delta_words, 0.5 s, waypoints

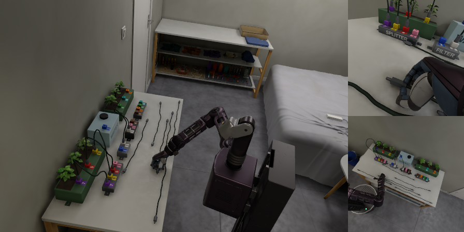R 30 1077 1018, -5 89 -45, -100 0 10, 4, tips 15 23 90, 16 43 91, 5 36 62, -9 34 55, -18 33 50. Base. Camera 1075, 7 57 82, 99 -12 0

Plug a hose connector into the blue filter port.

R left 2 up 17 tipaway 1 close 4t501510497i501493497m500500495r500500496l501501497 B500500500
